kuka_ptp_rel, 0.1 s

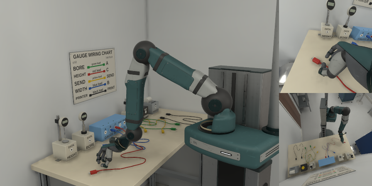R joints 63 51 125 -43 46, 326 -438 29, 52 -7 -85, -13 -99 0, 11, tips 18 28 107, 18 66 108, 6 43 74. Torso joints 699. Base. Camera 931 569 626, -63 -74 -22, -76 65 -3

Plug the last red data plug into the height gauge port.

PTP_REL {A1 -0.31, A2 1.49, A3 -1.21, A4 -0.30, A5 0.13}
GRIP(11.4)
